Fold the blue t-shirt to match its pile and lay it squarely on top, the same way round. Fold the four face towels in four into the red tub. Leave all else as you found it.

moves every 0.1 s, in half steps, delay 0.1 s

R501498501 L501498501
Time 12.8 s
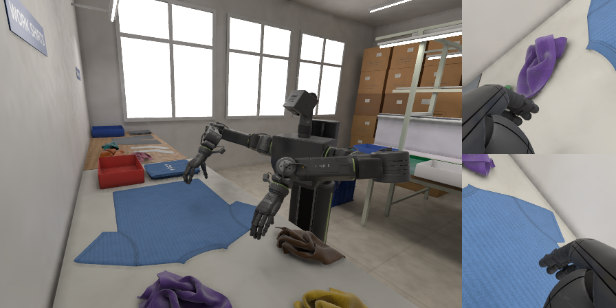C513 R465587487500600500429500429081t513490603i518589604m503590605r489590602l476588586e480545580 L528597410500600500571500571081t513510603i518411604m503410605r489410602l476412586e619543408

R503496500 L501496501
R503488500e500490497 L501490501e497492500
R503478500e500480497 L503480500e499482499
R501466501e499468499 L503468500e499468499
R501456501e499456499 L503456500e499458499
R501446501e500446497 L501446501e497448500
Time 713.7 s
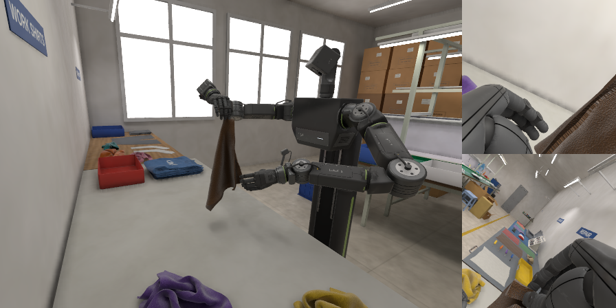C513 R497515463522587455539450423000t516537603i517549606m503545604r490541603l476543592e507514562 L515569449432531567570500571025t512479604i518442606m504441605r490441602l477439592e630553410

L468516542e455518515
Re500494500 L468516542500504500500e455518518
L477512533e465512513
hold
hold
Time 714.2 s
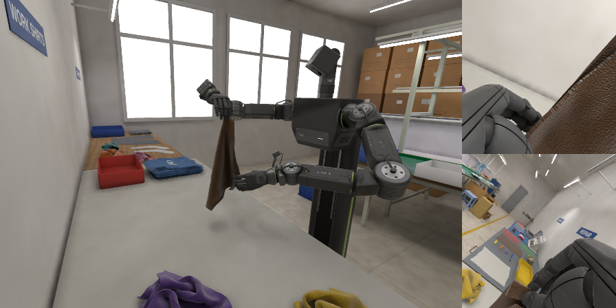C513 R496515463522587455539450423000t516537603i517549606m503545604r490541603l476543592e507513562 L509572456434531569572500569026t512480604i518442605m504441605r490441602l477439592e623556413

hold
hold
hold
hold
hold
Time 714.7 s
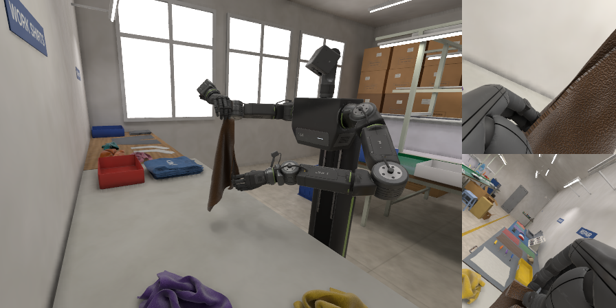C513 R497515463522587455539450423000t516537603i517549606m503545604r490541603l476543592e507513562 L509572457434531569572500569026t512480604i518442605m504441605r490441602l477439592e623556413

hold
hold
hold
hold
hold
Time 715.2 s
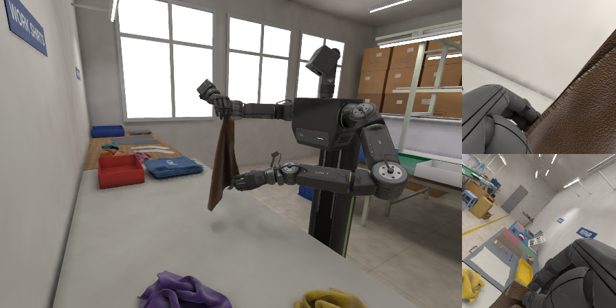C513 R497515463522587455539450423000t516537603i517549606m503545604r490541603l476543592e507513562 L509572457434531569572500569026t512480604i518442605m504441605r490441602l477439592e623556413

hold
hold
hold
hold
hold
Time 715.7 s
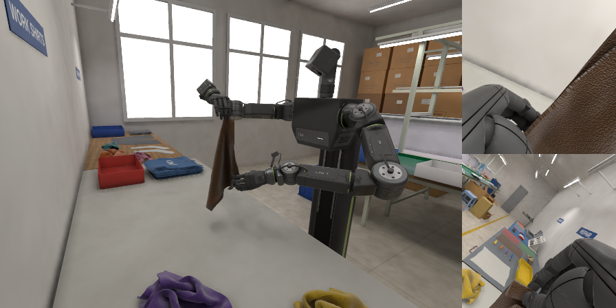C513 R497515463522587455539450423000t516537603i517549606m503545604r490541603l476543592e507513562 L509572457434531569572500569026t512480604i518442605m504441605r490441602l477439592e623556413

hold
hold
hold
hold
hold
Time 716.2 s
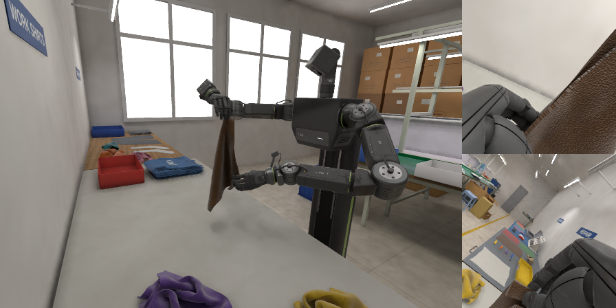C513 R497515463522587455539450423000t516537603i517549606m503545604r490541603l476543592e507513562 L509572457434531569572500569026t512480604i518442605m504441605r490441602l477439592e623556413

hold
hold
hold
hold
hold
hold
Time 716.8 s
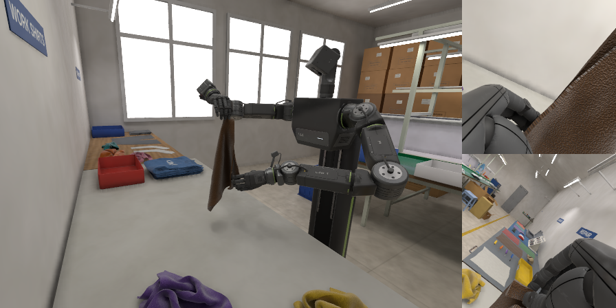C513 R497515463522587455539450423000t516537603i517549606m503545604r490541603l476543592e507513562 L509572457434531569572500569026t512480604i518442605m504441605r490441602l477439592e623556413

hold
hold
hold
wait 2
Li500501500
Lt500498500i500502500r500506500l500505500
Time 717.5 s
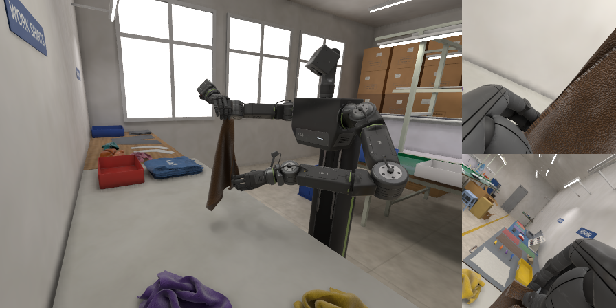C513 R497515463522587455539450423000t516537603i517549606m503545604r490541603l476543592e507513562 L509572457434531569572500569026t512480604i518442605m504441605r490441602l477439592e623556413

Lt501491498i500505498m500502499l500506500
Lt500497500i500502500m500501500r500504500l500504500
Lt501491498i500505499m500503499r500503500l500503500
Lt500502501i500500501m500501501r500501500l500500499
Lt500501500m500500501r500502500l500502500
